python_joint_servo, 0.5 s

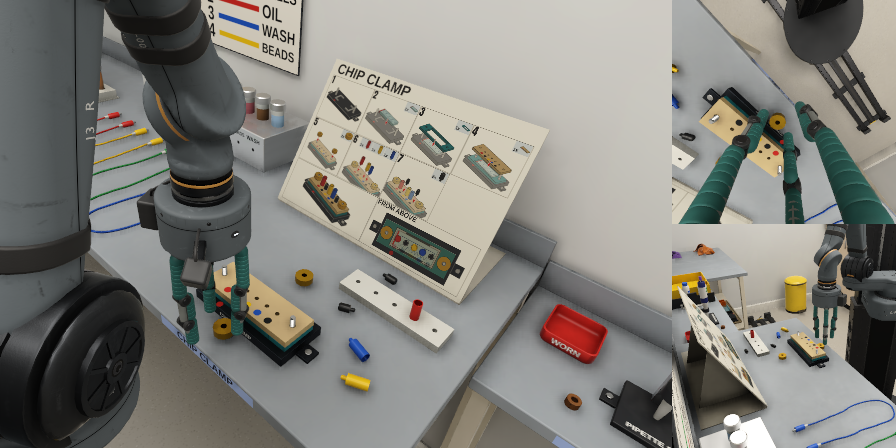R joints 93 -55 10 142 -8 33 -73, 228 -294 46, 0 0 -100, -44 90 0, 49. Torso joints 694. Base. Camera -195 -233 502, 72 -39 -57, -40 -91 10
arm.servo_j([1.628, -0.965, 0.166, 2.478, -0.141, 0.579, -1.276])
arm.gripper.move(0.049)
torso.move(0.694)
base.move(0.000, 0.000, 0.000)

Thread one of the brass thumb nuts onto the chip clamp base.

arm.servo_j([1.619, -0.963, 0.215, 2.480, -0.124, 0.519, -1.256])
